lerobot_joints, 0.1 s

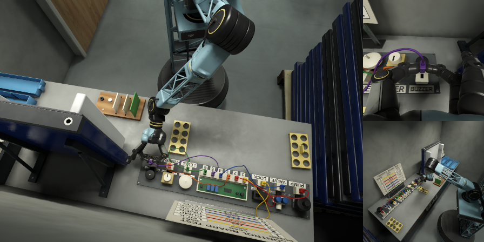R joints -4 60 -39 117 -18 -54 131, 769 -356 91, 80 -31 -51, -36 -93 0, 7, tips 0 -18 157, 30 98 175, 0 12 159, -30 95 176. Torso joints 465. Base. Camera 993 -209 1140, -36 3 -93, 15 99 -3
{"j1.pos": -3.9, "j2.pos": 60.0, "j3.pos": -39.5, "j4.pos": 116.9, "j5.pos": -17.8, "j6.pos": -53.8, "j7.pos": 131.3, "grip.pos": 5, "thumb_x.pos": 0.0, "thumb_y.pos": -18.3, "thumb_z.pos": 157.4, "index_x.pos": 30.3, "index_y.pos": 98.1, "index_z.pos": 175.5, "middle_x.pos": 0.0, "middle_y.pos": 12.1, "middle_z.pos": 159.2, "ring_x.pos": -30.3, "ring_y.pos": 94.5, "ring_z.pos": 175.9, "t1.pos": 465.2, "forward.pos": 0.0, "left.pos": 0.0, "turn_left.pos": 0.0}

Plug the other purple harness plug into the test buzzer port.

{"j1.pos": -3.5, "j2.pos": 61.0, "j3.pos": -39.2, "j4.pos": 116.4, "j5.pos": -17.2, "j6.pos": -54.2, "j7.pos": 131.2, "grip.pos": 0, "thumb_x.pos": 0.0, "thumb_y.pos": -0.6, "thumb_z.pos": 147.1, "index_x.pos": 30.3, "index_y.pos": 98.9, "index_z.pos": 174.9, "middle_x.pos": 0.0, "middle_y.pos": -15.8, "middle_z.pos": 140.7, "ring_x.pos": -30.3, "ring_y.pos": 95.0, "ring_z.pos": 175.9, "t1.pos": 464.8, "forward.pos": 0.0, "left.pos": 0.0, "turn_left.pos": 0.0}
